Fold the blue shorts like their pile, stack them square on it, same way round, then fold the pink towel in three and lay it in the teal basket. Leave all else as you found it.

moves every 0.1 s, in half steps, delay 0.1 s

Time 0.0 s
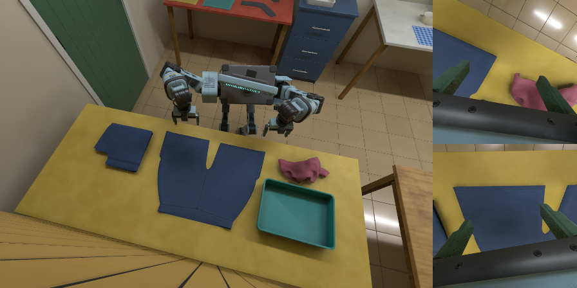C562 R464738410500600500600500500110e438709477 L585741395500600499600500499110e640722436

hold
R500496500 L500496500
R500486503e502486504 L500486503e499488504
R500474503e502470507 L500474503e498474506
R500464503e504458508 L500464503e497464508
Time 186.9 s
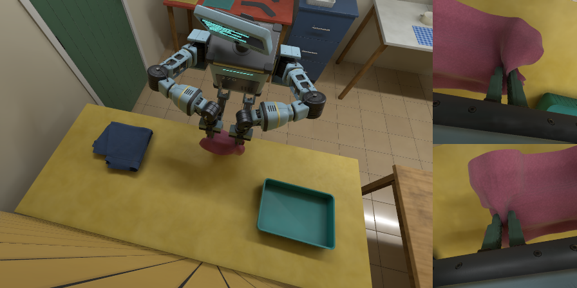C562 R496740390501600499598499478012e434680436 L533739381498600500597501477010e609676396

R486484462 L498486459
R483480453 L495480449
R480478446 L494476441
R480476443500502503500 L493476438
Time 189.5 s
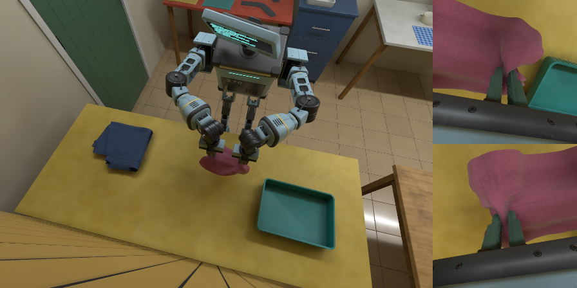C562 R501729357501600499597499478012e459678422 L537728348499600500597501477010e603676389

B510527500
B511529500
B512531500
B513533500
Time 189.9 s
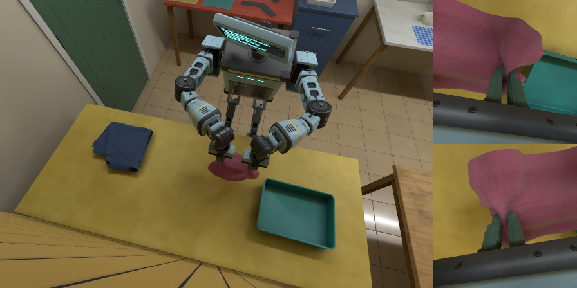C562 R514729349501600499597499478012e470678414 L550728339499600500597501477010e615676381

B513534500
B514535500
B514537500
B514538500
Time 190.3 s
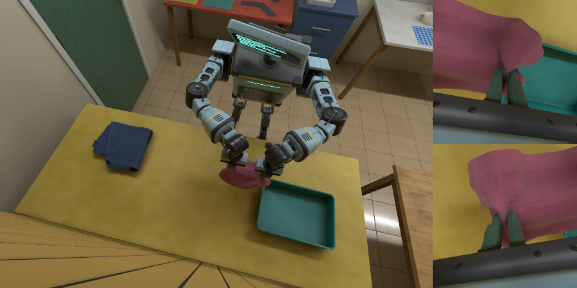C562 R526729340501600499597499478012e484678405 L562728330499600500597501477010e628676372

B514538500
B515538501
B515539501
B515539500
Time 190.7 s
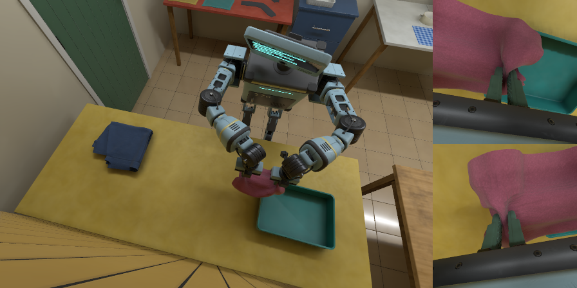C562 R542729330501600499598499478012e499678394 L578728320499600500597501477010e644676361

B514538500
B514538500
B514537500
B514536500
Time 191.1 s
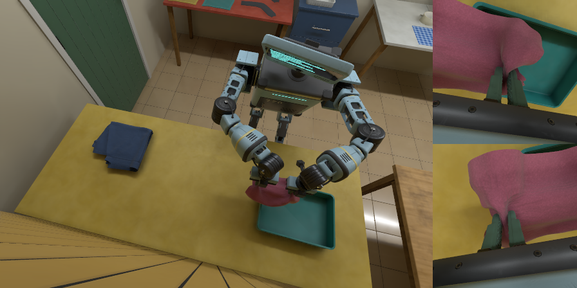C562 R557729320501600499598499478012e514678384 L593728310498600500597501477010e659676351

B513535500
B513533500
B512531500
B511530500
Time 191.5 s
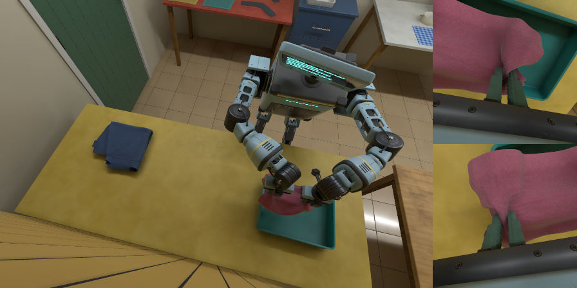C562 R570729311501600499598499478012e527678375 L606728301498600500597501477010e672676342

B510528500
B510525500
B509523500
B508521500
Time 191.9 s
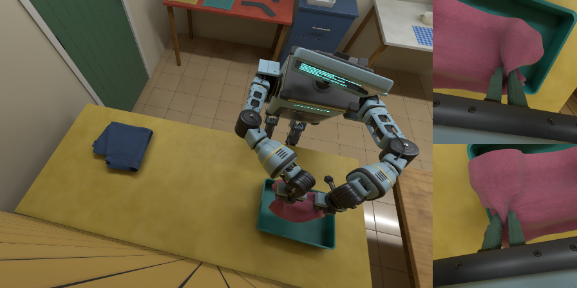C562 R581729304501600499598499478012e538678369 L616728294498600500597501477010e682676335

B507518500
B506515500
B504512500
B503509500
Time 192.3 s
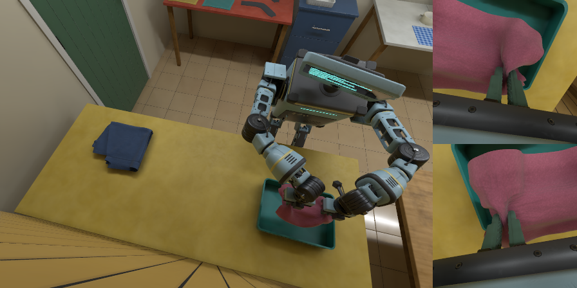C562 R587729300501600499598499478012e544678364 L623728290498600500597502477010e689676331

B502506500
B501503500
hold
hold
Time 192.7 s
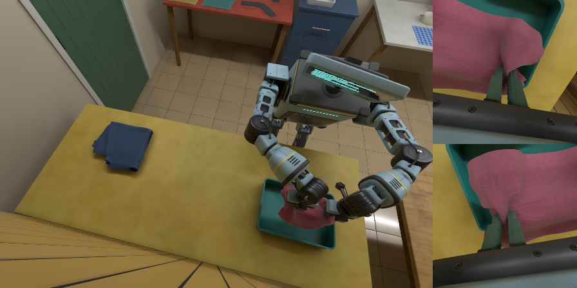C562 R588729299501600499598499478012e545678364 L624728289498600500597501477010e690676330

R500500500500500500500 L500500500500500500500
R500500500 L500500500
hold
hold
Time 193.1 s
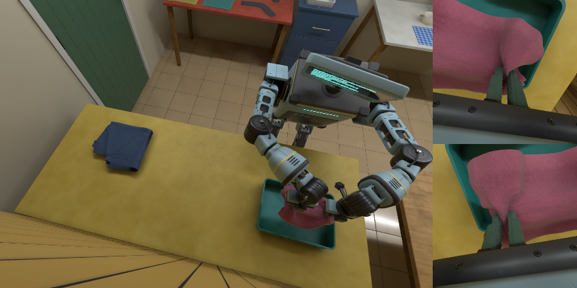C562 R588729299501600499598499478012e545678363 L624728289498600500597502477009e690676330

hold
hold
hold
hold
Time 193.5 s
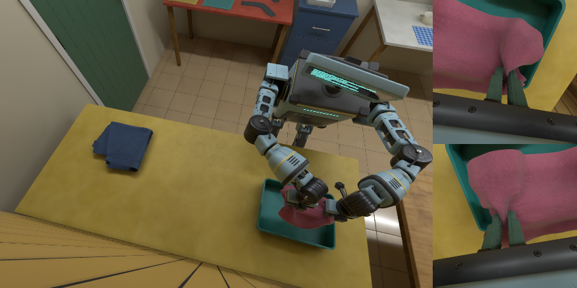C562 R588729299501600499598499478012e545678363 L624728289498600500597502477009e690676330

hold
R497502500 L504502498
R498506499 L502506497
R497512498 L502514494
R497520498 L500520493
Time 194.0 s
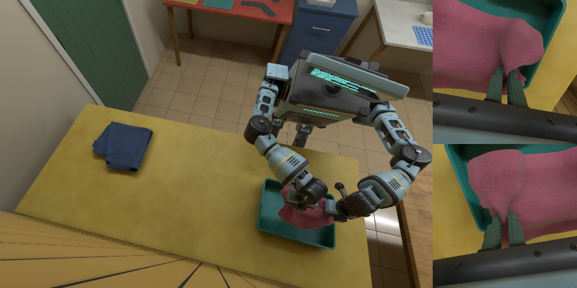C562 R588731298501600499598499478012e545679363 L623731289498600500597502477009e690677330

R495528496500502500500 L499528492500502500500
R495534496 L500534490
R495538496 L500538490498502499500
R495542496502502501500 L500542490
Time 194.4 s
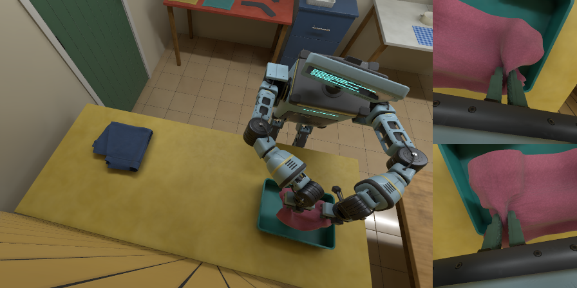C562 R588739298501600499597498477012e545683363 L623738287498600500597502476009e688681329

R495542496 L499542492500502497500
R495542496499502502500 L500542493
R497540498499504502500e498514499 L502540494500502500500e497514500
R497538498e500514500 L502540497
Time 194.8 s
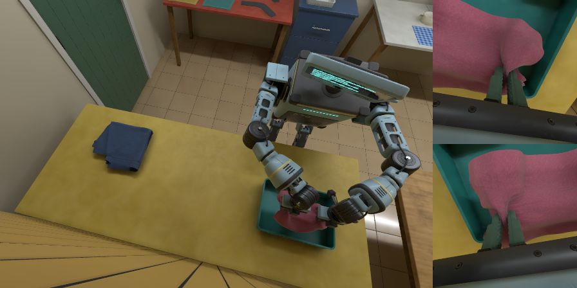C562 R588747297501600499597499475012e545687362 L622746286498600500597502474009e687686329

R498538499500502500500e501516498 L504538498498502499500
R497538500 L502538497
R496534499500504500500 L501534498500502500500
R496538502 L503536500500502500500
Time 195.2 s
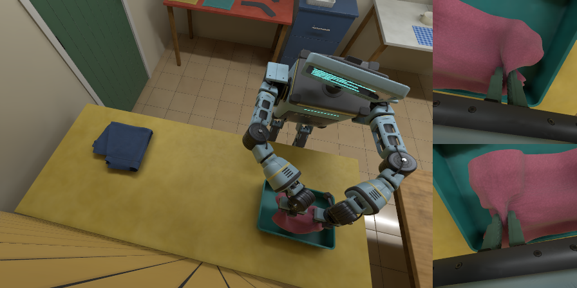C562 R588755297501600499596498474012e546691362 L622754285498600500596502473009e686690329

R498534503 L503534502
R498532506 L505534506
R499530512 L506532509
R501532516 L507532515
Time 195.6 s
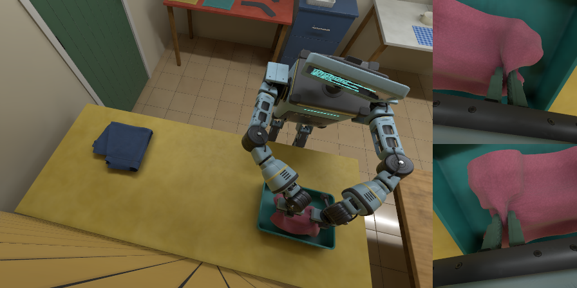C562 R588762298501600499596498473012e545695362 L622762287498600500596502473009e687693328

R501530518 L508528516
R501526518 L508526516
R501524516 L507524515
R499522514e494502501 L505522514
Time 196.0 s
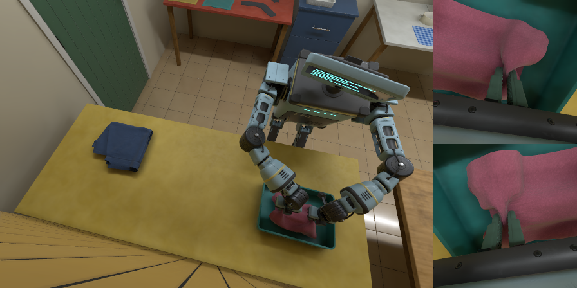C562 R589768302501600499596498473012e543698363 L623768290498600500596502473009e690696328

R499518512 L504518511
R500514510 L506516509
R500512510 L505512506e503498500
R498512509 L505510506
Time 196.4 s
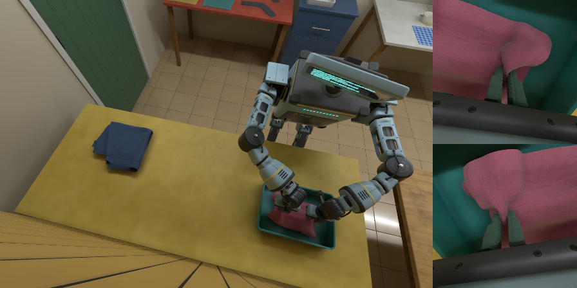C562 R589772304501600499596498473012e542699363 L624771293498600500596502473009e691697328

R498510506 L504506505
R499506504 L505506504
R499504504 L504504501
L504504501
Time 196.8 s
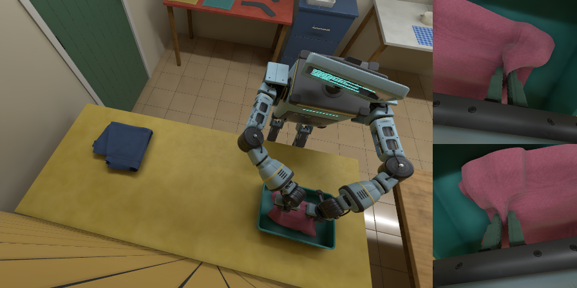C562 R590773305501600499596498473012e541699363 L624772294498600500596502473009e691697328

hold
hold
L503500500
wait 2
R497502500
R497504500 L503502500
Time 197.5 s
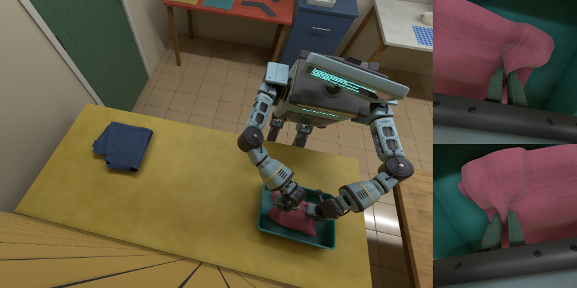C562 R590774305501600499596498473012e541699363 L624773294498600500596502473009e691697328

L504504498
R496504499
R494504501
hold
